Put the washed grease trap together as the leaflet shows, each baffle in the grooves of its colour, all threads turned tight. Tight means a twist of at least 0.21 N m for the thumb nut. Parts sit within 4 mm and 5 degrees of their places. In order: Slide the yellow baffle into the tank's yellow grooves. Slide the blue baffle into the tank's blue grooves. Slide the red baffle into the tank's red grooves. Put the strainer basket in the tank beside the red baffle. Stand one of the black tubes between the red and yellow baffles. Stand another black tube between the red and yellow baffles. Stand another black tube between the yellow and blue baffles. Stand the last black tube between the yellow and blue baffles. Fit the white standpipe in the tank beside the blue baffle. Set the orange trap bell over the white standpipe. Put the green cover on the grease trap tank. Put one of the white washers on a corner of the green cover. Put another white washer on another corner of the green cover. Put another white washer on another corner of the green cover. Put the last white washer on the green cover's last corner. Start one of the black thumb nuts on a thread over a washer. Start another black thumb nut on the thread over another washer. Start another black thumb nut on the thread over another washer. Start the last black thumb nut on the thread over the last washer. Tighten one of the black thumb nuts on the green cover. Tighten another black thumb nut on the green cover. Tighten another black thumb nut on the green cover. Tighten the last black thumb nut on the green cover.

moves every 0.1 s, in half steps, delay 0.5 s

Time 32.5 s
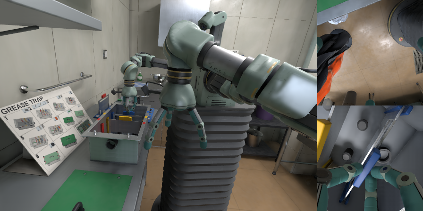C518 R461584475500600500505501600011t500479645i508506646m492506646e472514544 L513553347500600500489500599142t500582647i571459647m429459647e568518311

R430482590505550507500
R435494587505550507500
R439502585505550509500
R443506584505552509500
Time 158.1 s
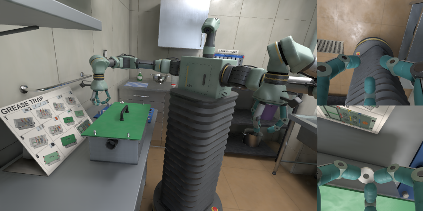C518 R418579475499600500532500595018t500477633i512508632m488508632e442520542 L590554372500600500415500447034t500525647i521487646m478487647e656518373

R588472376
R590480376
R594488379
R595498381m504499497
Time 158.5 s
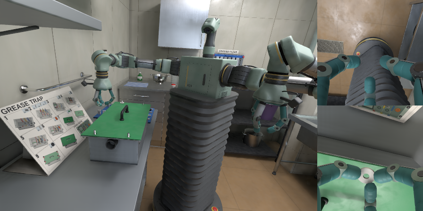C518 R430573455499600500533500594018t500477633i512508632m488508632e441517525 L590554372500600500415500447034t500525647i521487646m478487647e656518373

R597506385
R593512387
R586512394
R570508410
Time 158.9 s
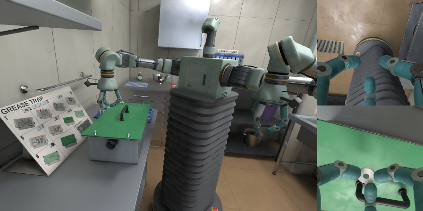C518 R443568436499600501533500594018t500477633i512508632m488508632e445514506 L590554371500600500415500447034t500525647i521487646m478487647e656518373

R551504434498500500500
R531500460i496498497m502497498
hold
hold
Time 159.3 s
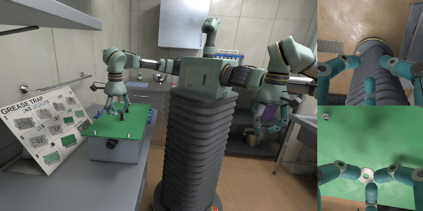C518 R457569417499600501533500594018t500477633i512508632m489509631e452514487 L590554371500600500415500447034t500525647i521487646m478487647e656518373

hold
hold
hold
hold
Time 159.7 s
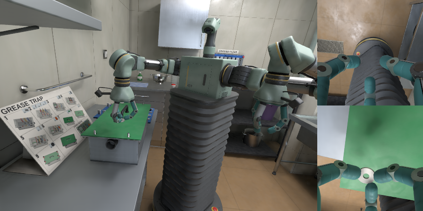C518 R466570404499600500533500594018t500477633i512508632m489509631e460515475 L590554371500600500415500447034t500525647i521487646m478487647e656518373

hold
R499498506
R497498508
hold
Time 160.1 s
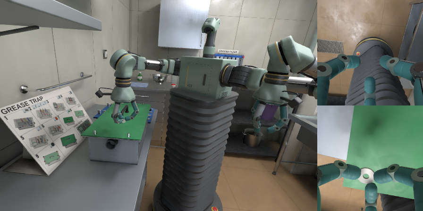C518 R467570403499600500533500594018t500477633i511508631m488508631e461515474 L590554372500600500415500447034t500525647i521487646m478487647e656518373

hold
hold
hold
B501502497
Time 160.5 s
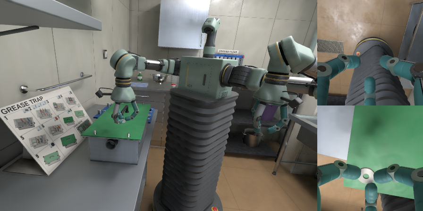C518 R467570403499600500533500594018t500477633i511508631m488508631e461515474 L590554371500600500415500447034t500525647i521487646m478487647e656518373

R501496504 B504509489
B510520477
B516531465
B521540455
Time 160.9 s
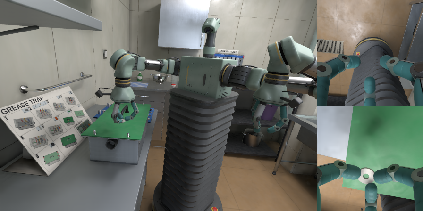C518 R466570404499600500533500594018t500477633i511508631m488508631e460515474 L590554372500600500415500447034t500525647i521487646m478487647e656518373

B524547447
B528552440
B530555435
B531557433
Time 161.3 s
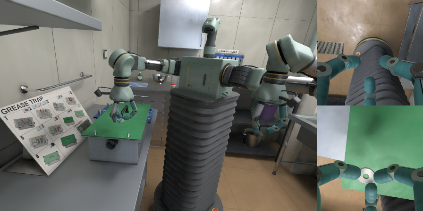C518 R464570405499600499536501593018t500477633i511508631m488508631e461515474 L587553369500600500414500450034t500525647i521487646m478487647e653518367

B530556434
Ri497499498m502497499 B529553437
B527549443
B523543451
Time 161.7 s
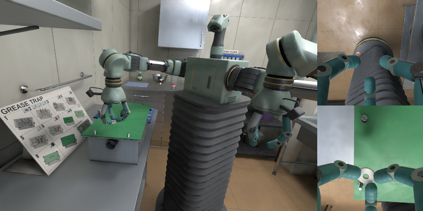C518 R457570400499600500549500587018t500477633i511508631m488508631e463515470 L573554346500600500407500463034t500525647i521487646m478487647e638518337

B518534460
B512524471
B507514484
hold
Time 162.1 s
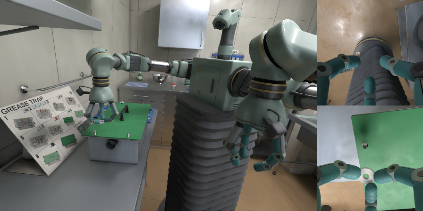C518 R446570398499600500565500576018t500477633i511508631m488508631e465515467 L550554324500600500402500481034t500525647i521487646m478487647e612518302

hold
hold
hold
hold
